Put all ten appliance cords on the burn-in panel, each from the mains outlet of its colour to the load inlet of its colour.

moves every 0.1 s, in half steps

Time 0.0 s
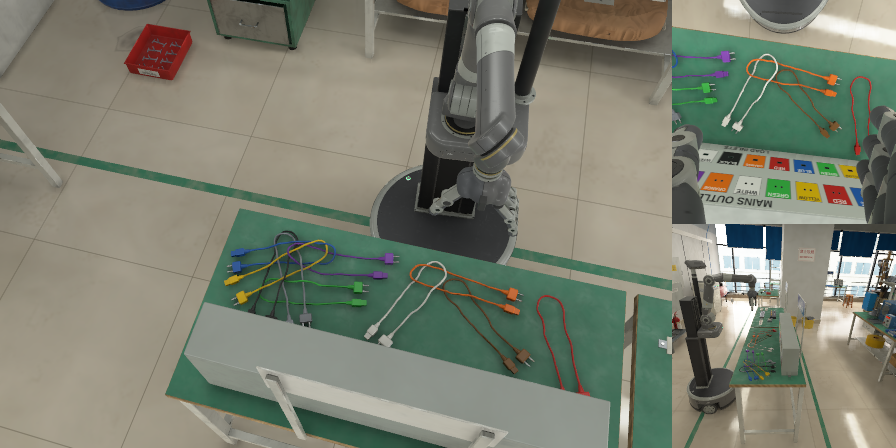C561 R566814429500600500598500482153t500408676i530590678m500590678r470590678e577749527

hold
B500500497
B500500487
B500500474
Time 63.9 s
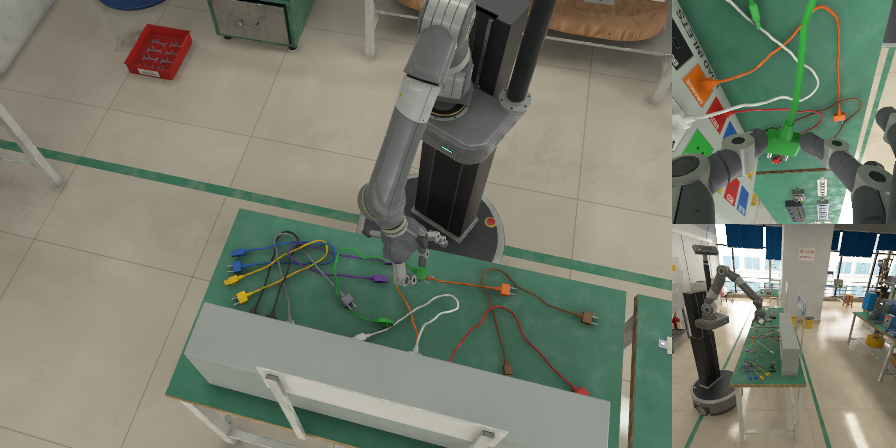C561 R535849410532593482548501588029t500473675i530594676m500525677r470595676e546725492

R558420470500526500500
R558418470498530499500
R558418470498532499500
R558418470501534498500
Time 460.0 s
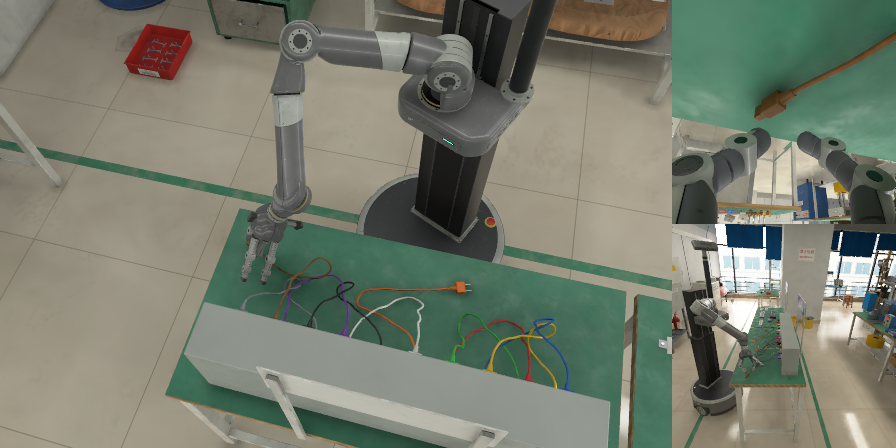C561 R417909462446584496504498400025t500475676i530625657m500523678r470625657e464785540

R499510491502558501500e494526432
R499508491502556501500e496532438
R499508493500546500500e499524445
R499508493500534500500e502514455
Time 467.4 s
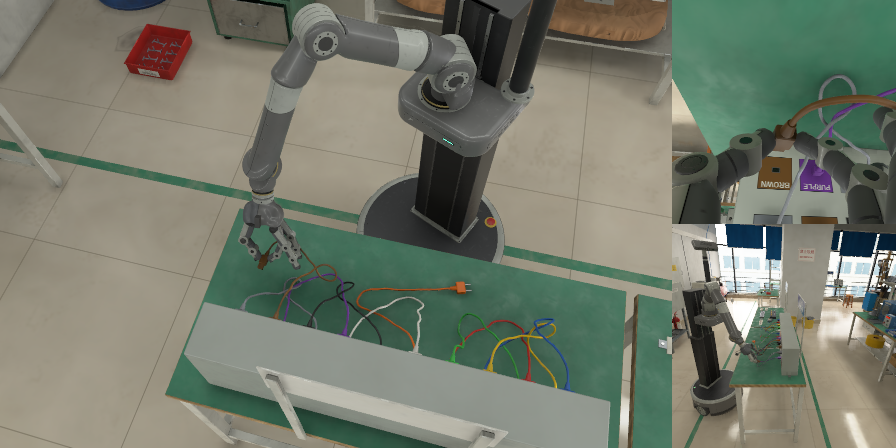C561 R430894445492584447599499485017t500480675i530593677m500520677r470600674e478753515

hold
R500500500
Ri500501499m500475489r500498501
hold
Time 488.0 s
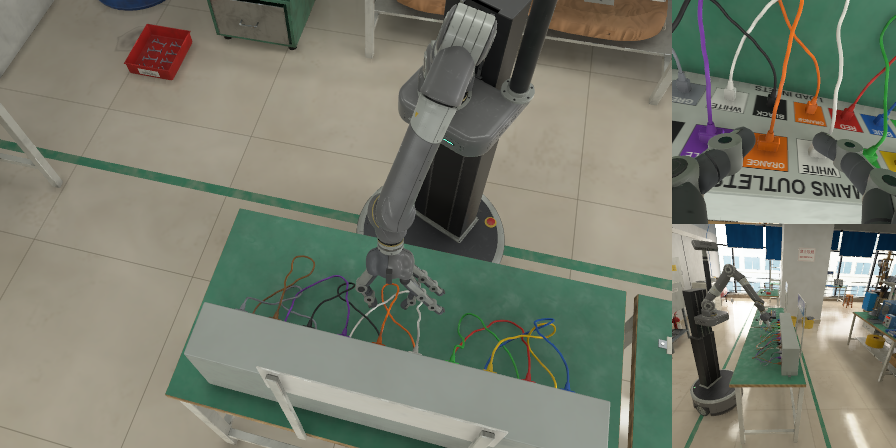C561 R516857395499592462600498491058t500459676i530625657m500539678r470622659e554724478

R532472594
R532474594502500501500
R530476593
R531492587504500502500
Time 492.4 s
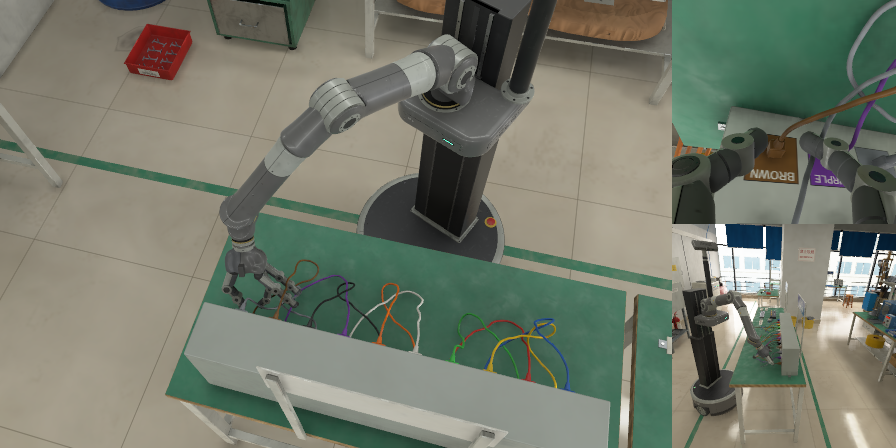C561 R422898409501584446600498498030t500472676i530625657m500526678r470624657e488772477

R501510451
R499508462
R500504480
R500502494m500501500
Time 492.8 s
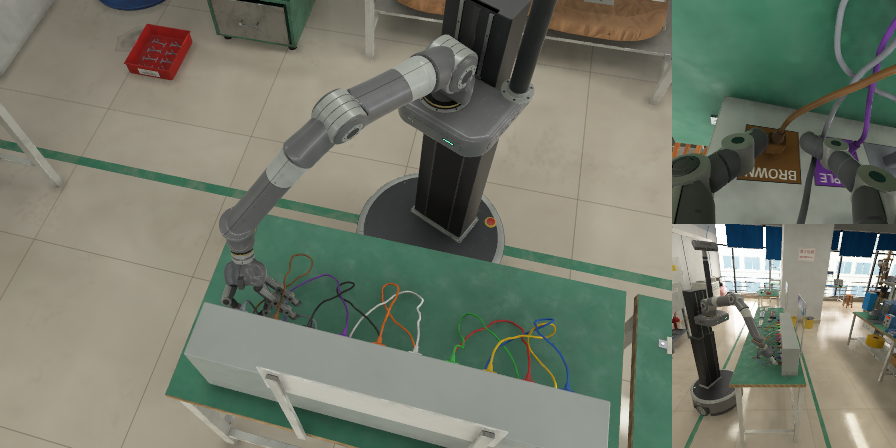C561 R422900403501584446600498498030t500472676i530625657m500525678r470624657e489777473

hold
hold
hold
hold
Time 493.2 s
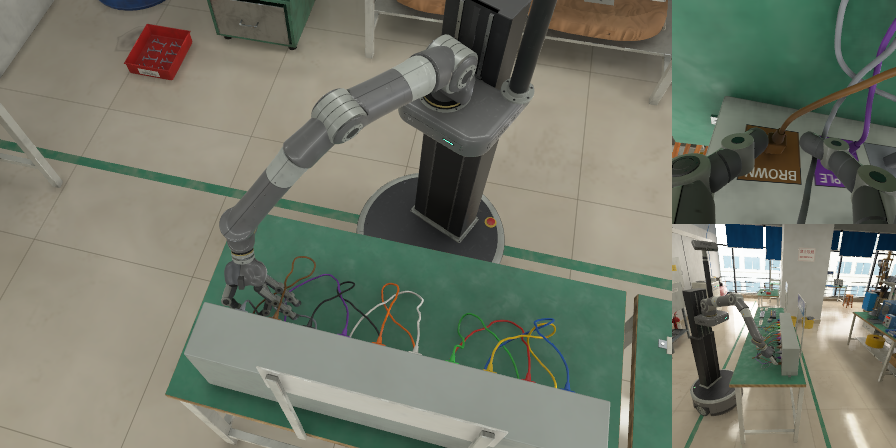C561 R422900403501584446600498498030t500472676i530625657m500526678r470624657e489777473

hold
hold
R498502490
R495506481
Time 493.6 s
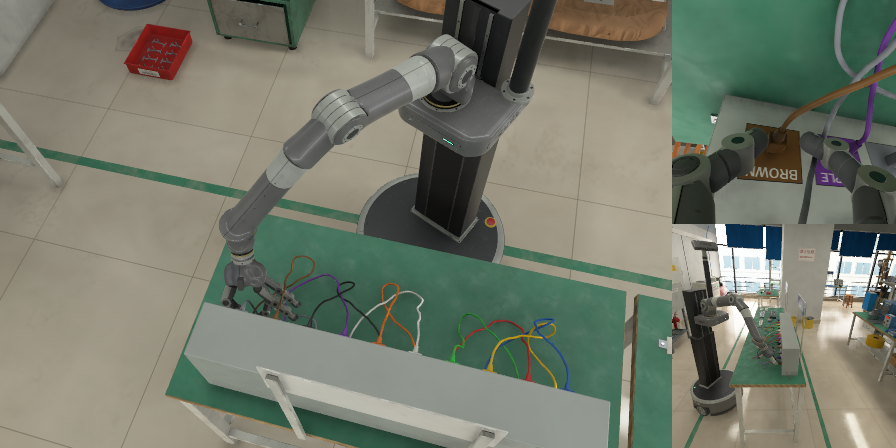C561 R422900401501584446600498498030t500472676i530625657m500526678r470624657e489777473

R495510476m500502500
R494510478
R495506481499500502500m500502501
R497506486
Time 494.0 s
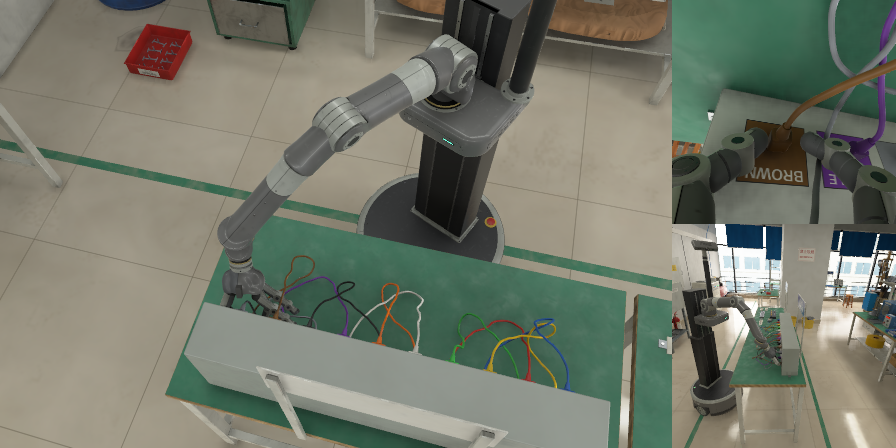C561 R421902397501584446600498498031t500472676i530625657m500527678r470624657e489782471

R497504492m500501501
hold
hold
R501502498t500504500m500496500
Rm500495500
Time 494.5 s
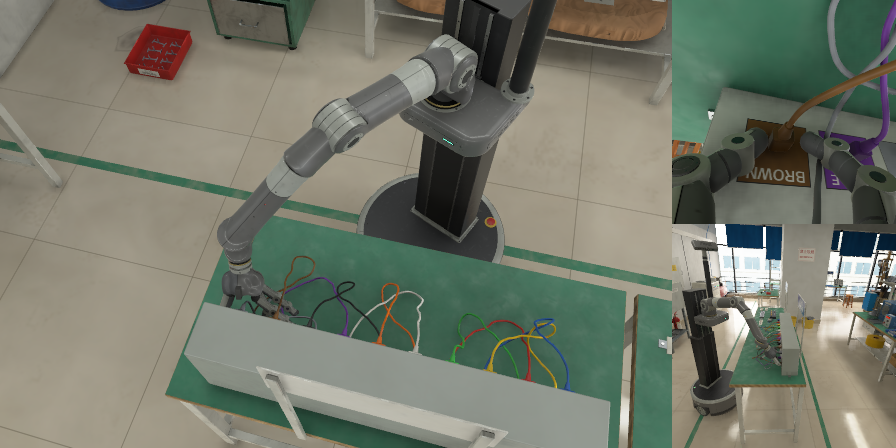C561 R420902397501584445600498498030t500473676i530625657m500525678r470624657e489783471

Rt500504500m500495500
Rt500504500m500495500
Rt500499500m500496500
Rt500501500m500499500
Rt500514495i500496503m500479492r500497503
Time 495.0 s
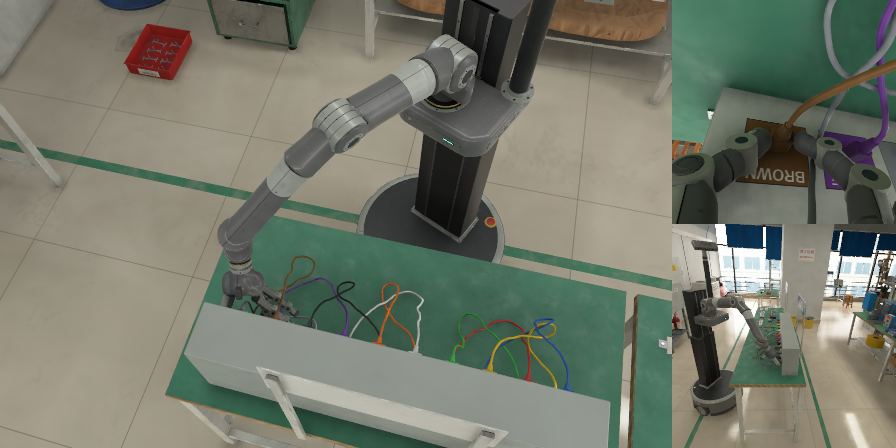C561 R420902396501584445600498498021t500475676i530625657m500519678r470624657e489783471

Rt500528487i500493506m500461478r500493506
Rt500537480i500493506m500449465r500493506
Ri500492506m500450466r500492506
Rt500536481i500492506r500492506
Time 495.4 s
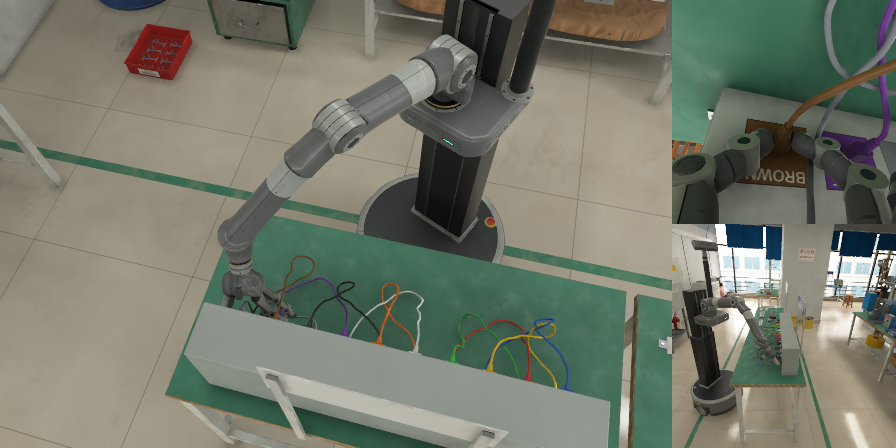C561 R420902396501584445600498498015t500478675i530617663m500517677r470617664e489783471

R499500493i500492505r500492506
R497500486i500492505r500492505
R496500479i500492505r500493505
R494500474i500492505r500494503
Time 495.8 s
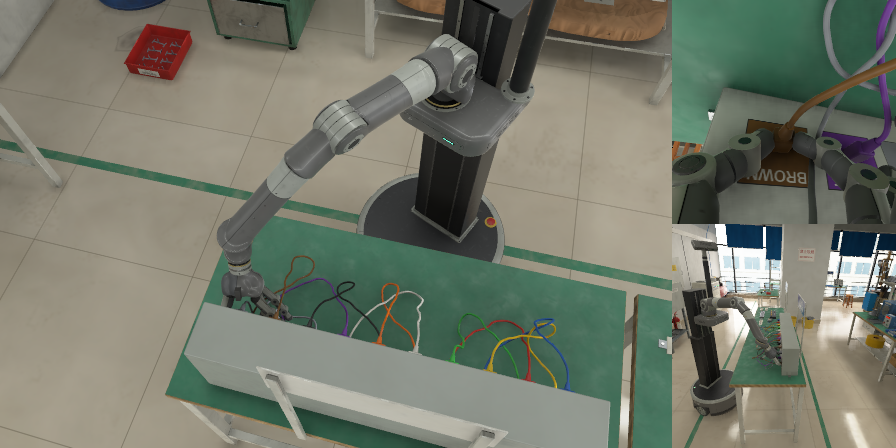C561 R420902396501584446600498498015t500479674i530607670m500518677r470607670e489784470

Ri500492505r500496502
R496500474i500491504r500499501
R496500472i500493504r500496502
Ri500493503r500497501
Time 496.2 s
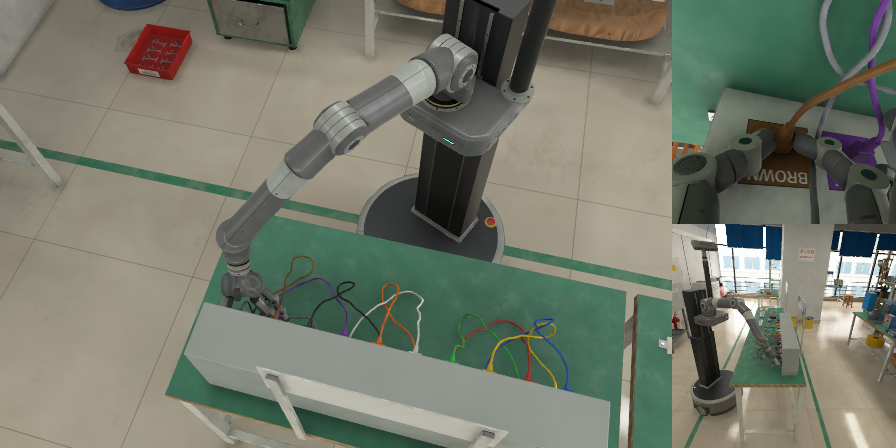C561 R420902396501584446600497498015t500480674i530600674m500518677r470604673e489785470

Rr500501499
R498500475r500498501
R501500487
R502500501
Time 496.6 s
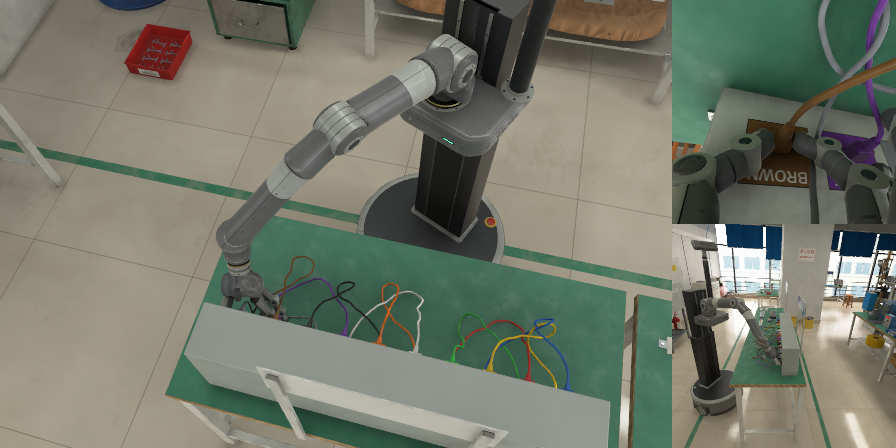C561 R420902396501584446600498498015t500480674i530599674m500518677r470600674e489784470

R505500504
R504500506
R504500506
hold
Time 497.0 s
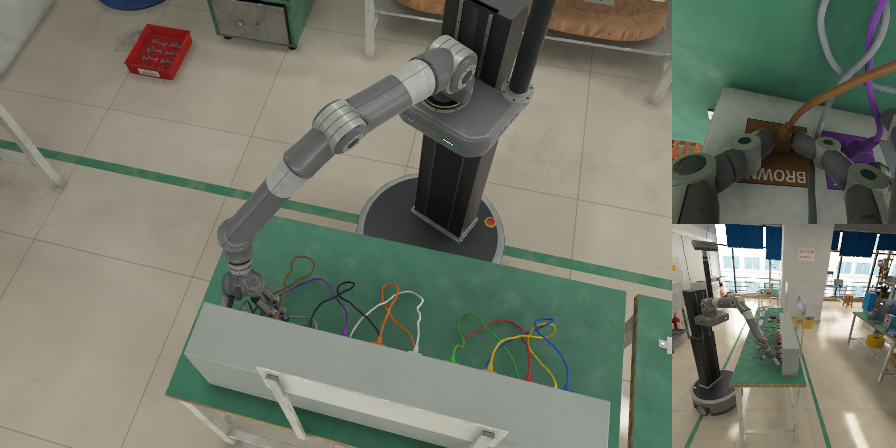C561 R420902396501584445600498498015t500479675i530598674m500517677r470599675e489783471

hold
R502500496
R500500489
R498500484
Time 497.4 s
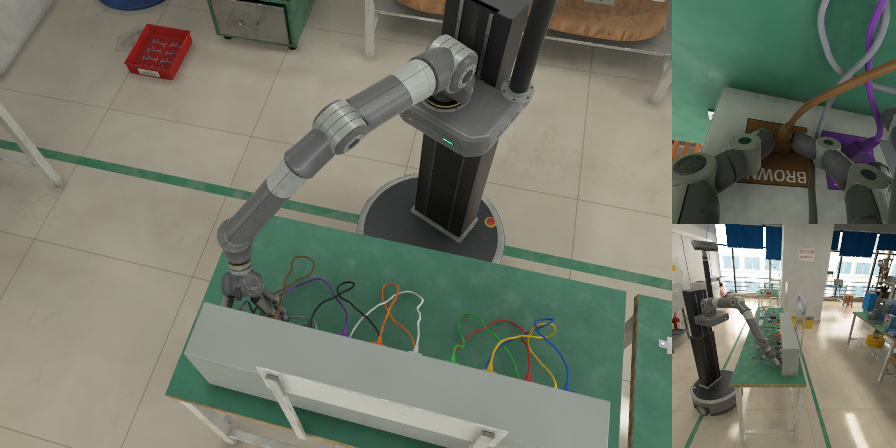C561 R420902396501584446600498498015t500479675i530598674m500517677r470599675e489784470

R496500479
R494500474
R494500469
R494500467
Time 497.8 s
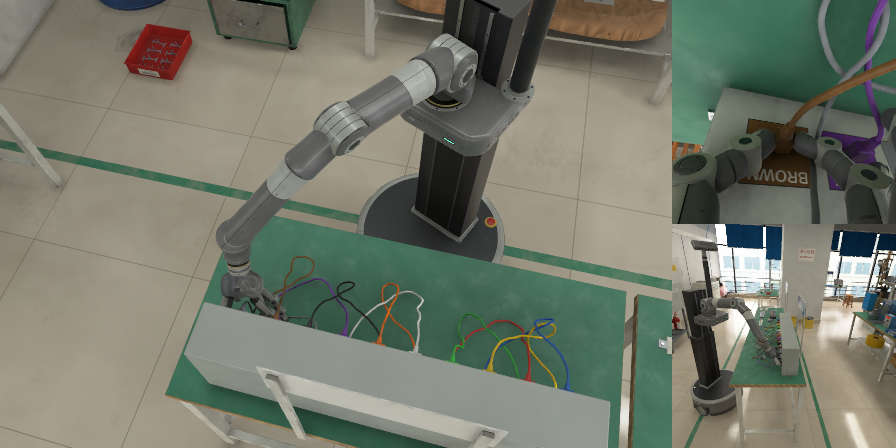C561 R420902396501584446600497498015t500480674i530598674m500518677r470599675e489786470

hold
hold
R501498483
R505498498t500532483m500449467e498482506
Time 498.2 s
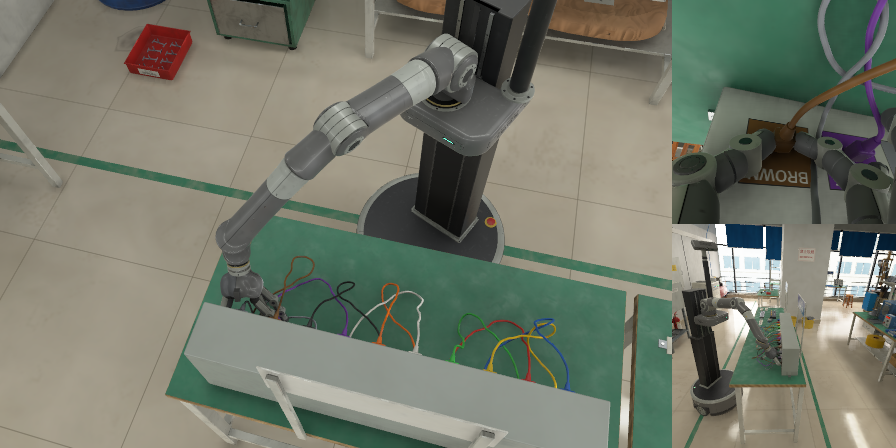C561 R420902396501584446600497498015t500480674i530598674m500518677r470599675e489785470

R505500498t500524489i500504498m500461478r500506496e497486507
R503500499t500507497i500514492m500486494r500518489
R502500496t500494501i500521487m500506500r500519488
Rt500493501i500519487m500509501r500515489
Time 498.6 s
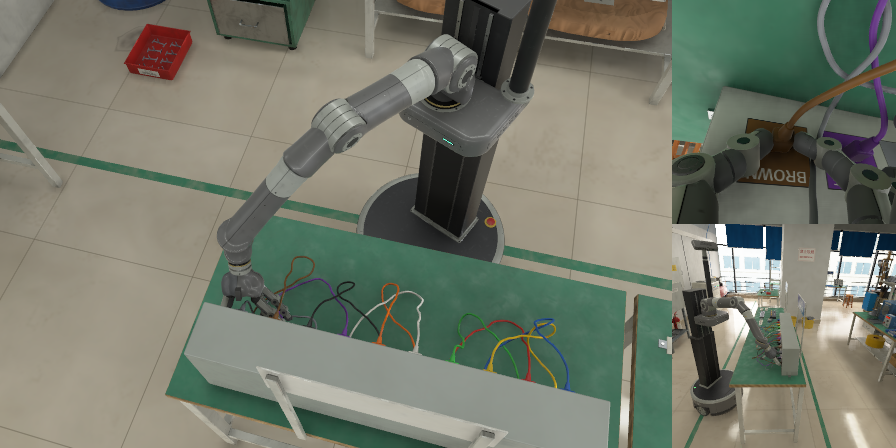C561 R420902396501584446600498498019t500477675i530612667m500519677r470614666e488783471

Rt500493501i500513490m500509501r500508493
Rm500508501r500505496
Rt500498500m500505501r500507494
Rr500508493
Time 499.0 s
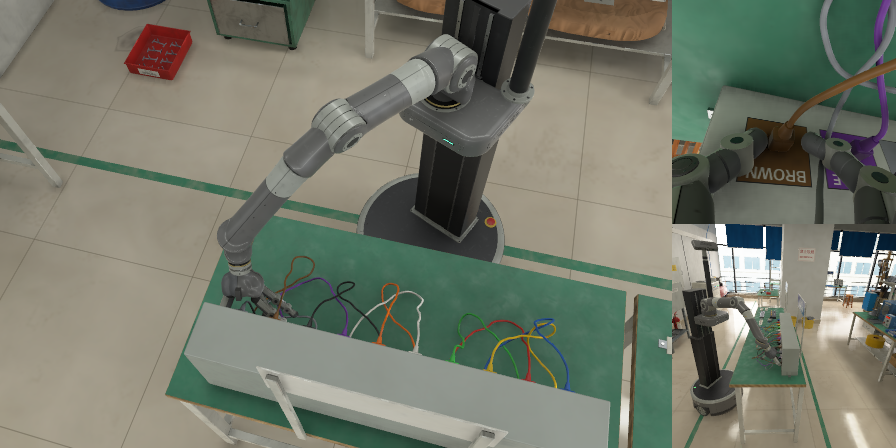C561 R420902396501584445600498498033t500471675i530624657m500528678r470620661e488783471

Rm500502501r500504496
R501500503
R504494517m500501501
R507486535m500500501
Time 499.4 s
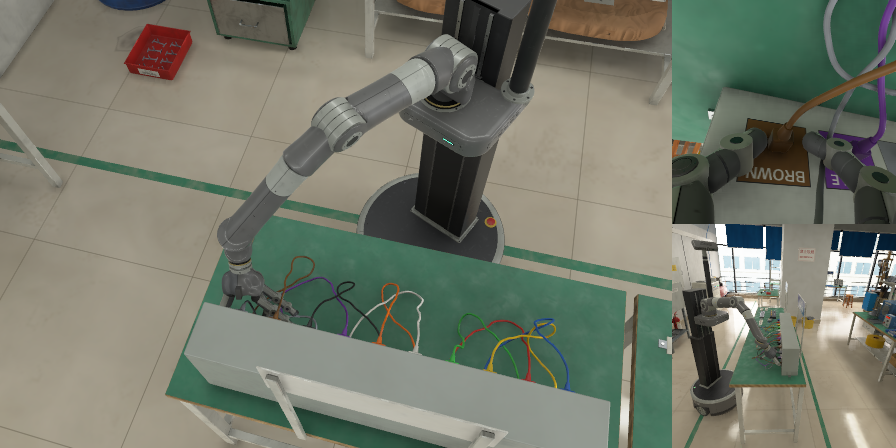C561 R421902397501584445600498498034t500471675i530624657m500529678r470624657e488782472

R501478559
R494474576m500498500
R478478582
R466484581m500498499
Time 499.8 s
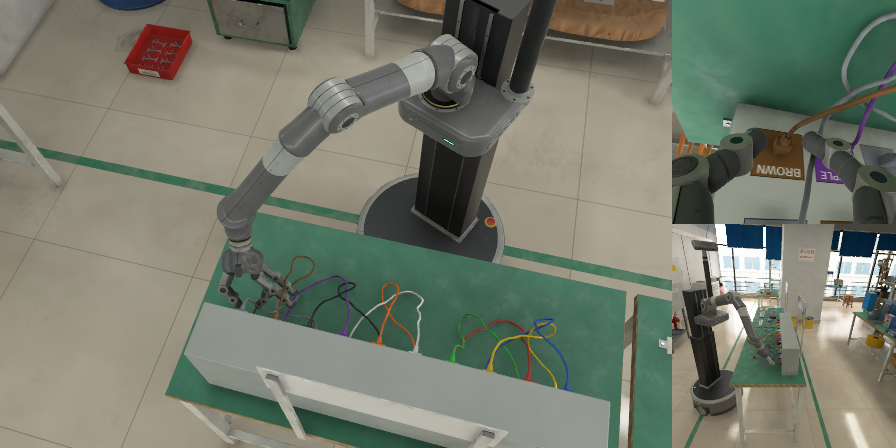C561 R419897412500584445600499498034t500471675i530624657m500528679r470624657e486772478

R455484576
R450478572
R457464566
R468450560t500495501m500505500
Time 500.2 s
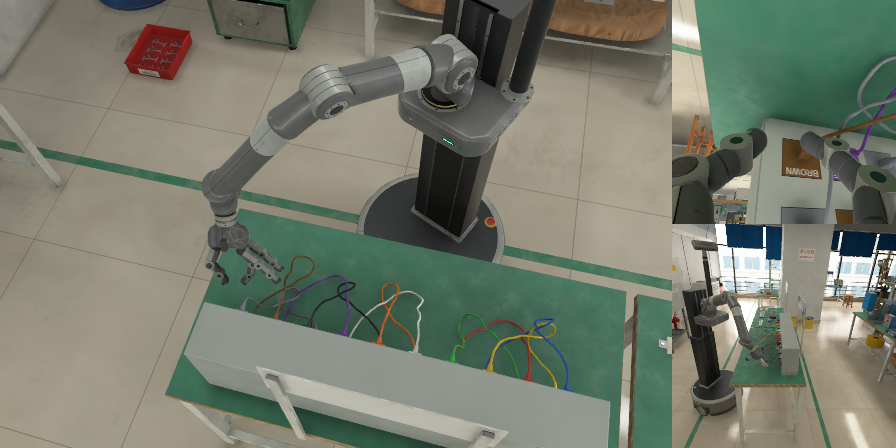C561 R409891428500584445600498498032t500471675i530624657m500526678r470624657e481769487

R484436552t500487501m500513500
R503426545t500487500m500513500
R519422536
R531424535
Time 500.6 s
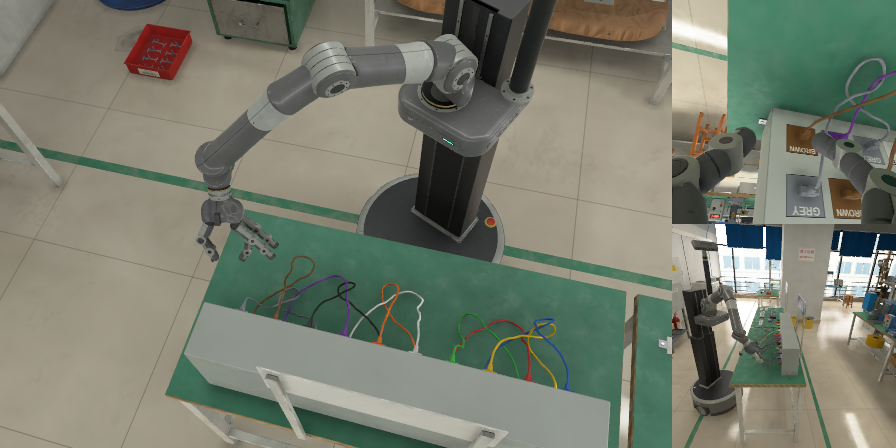C561 R408876439500584445600499498057t500459676i530624657m500539678r470624657e485757492

R542430535t500498500
R550436536
R559444534
R565452532
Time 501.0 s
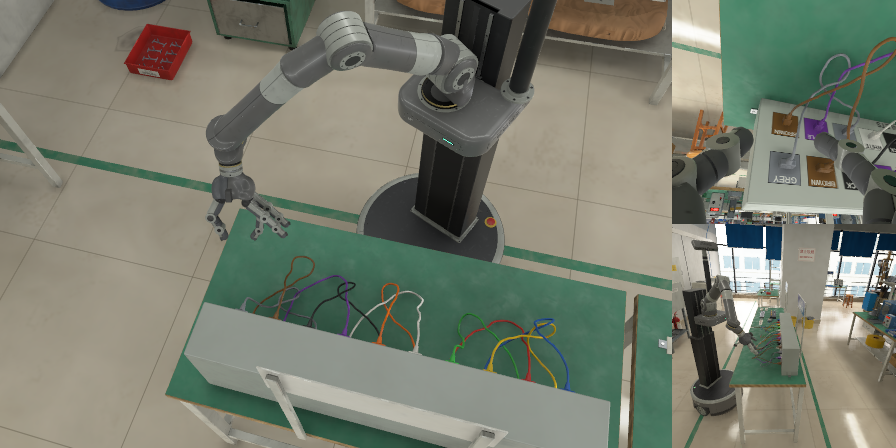C561 R419861447500584445600499498060t500458676i530624657m500540678r470624657e495741497

R557460529
R544470523
R526484511
hold
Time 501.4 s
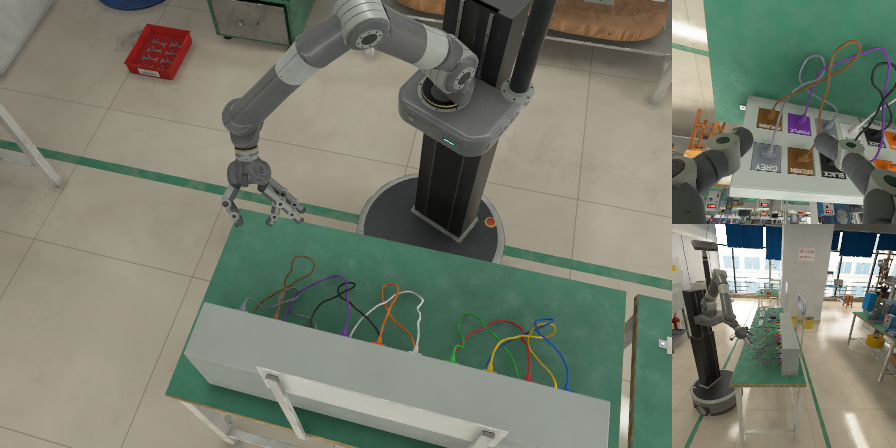C561 R429854452500584445600499498060t500458676i530624657m500540678r470624657e502732500

hold
hold
hold
hold
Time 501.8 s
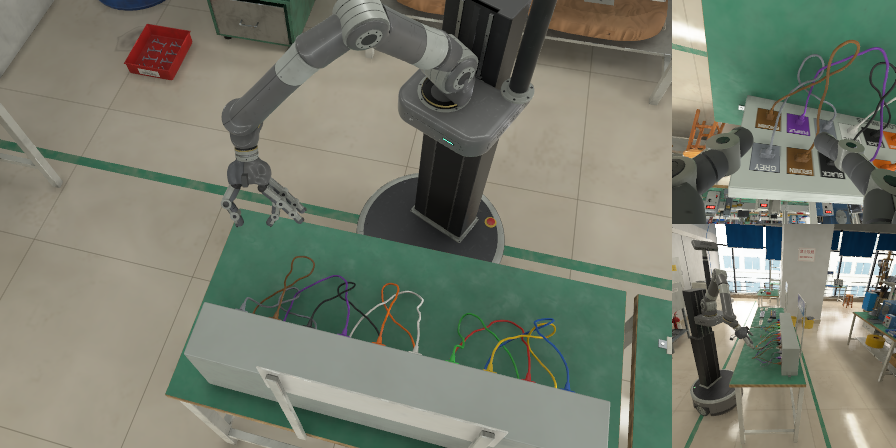C561 R429854452500584445600498498060t500458676i530624657m500540678r470624657e502732500

hold
hold
hold
hold
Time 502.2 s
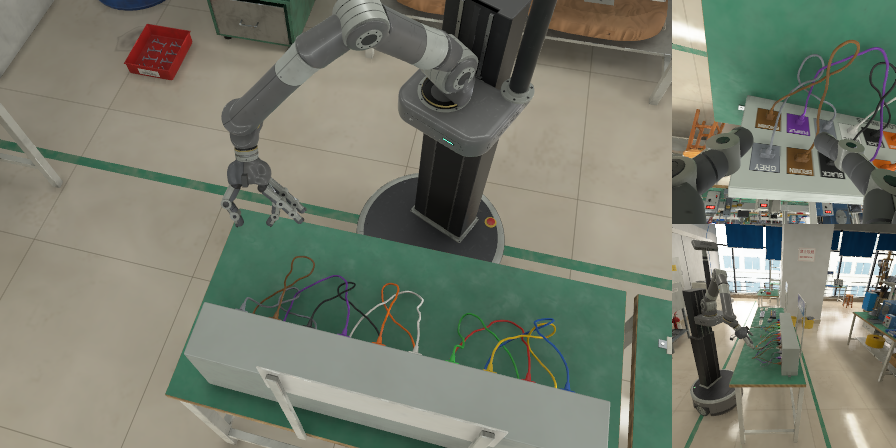C561 R429855452500584445600498498060t500458676i530624657m500540678r470624657e502732500

hold
hold
hold
hold
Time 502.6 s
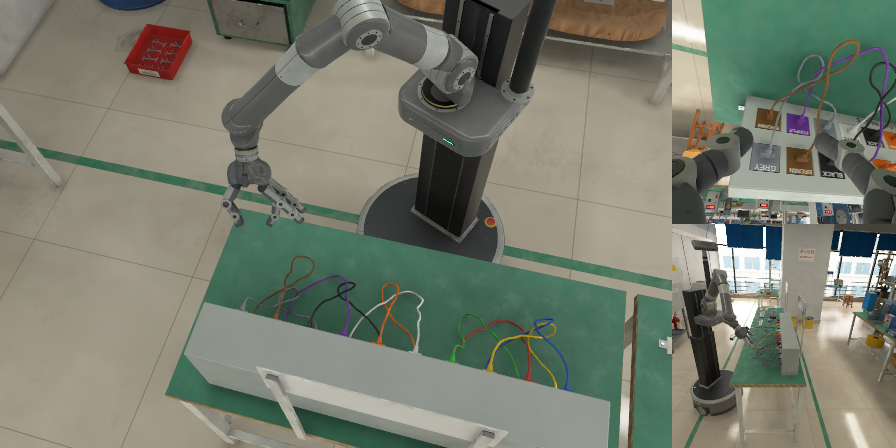C561 R429855452500584445600498498060t500458676i530624657m500540678r470624657e502732500

done
